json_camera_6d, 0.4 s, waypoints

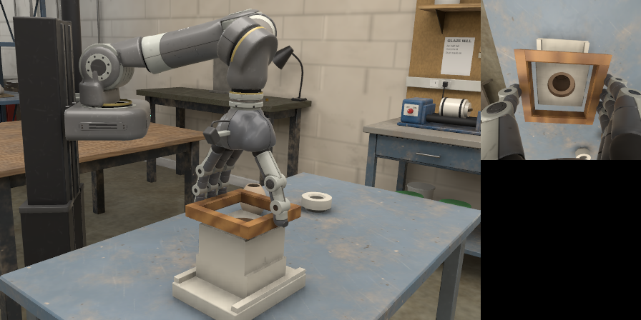R 5 79 866, -2 97 23, -75 -17 64, 147, tips 0 -86 177, 30 85 179, 0 84 178, -30 84 179. Base. Camera 459, 3 -97 -23
{"arm": {"position": [0.005, 0.079, 0.866], "rotation": [-0.660, 0.155, -0.735, -0.751, -0.169, 0.639], "gripper": 0.147, "thumb": [0.000, -0.086, 0.177], "index": [0.030, 0.085, 0.179], "middle": [0.000, 0.084, 0.178], "ring": [-0.030, 0.084, 0.179]}, "base": [0.000, 0.000, 0.000]}

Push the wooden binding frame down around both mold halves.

{"arm": {"position": [0.004, 0.102, 0.872], "rotation": [-0.659, 0.156, -0.736, -0.751, -0.178, 0.635], "gripper": 0.132, "thumb": [0.000, -0.063, 0.183], "index": [0.030, 0.074, 0.182], "middle": [0.000, 0.072, 0.182], "ring": [-0.030, 0.074, 0.182]}, "base": [0.001, 0.000, 0.000]}
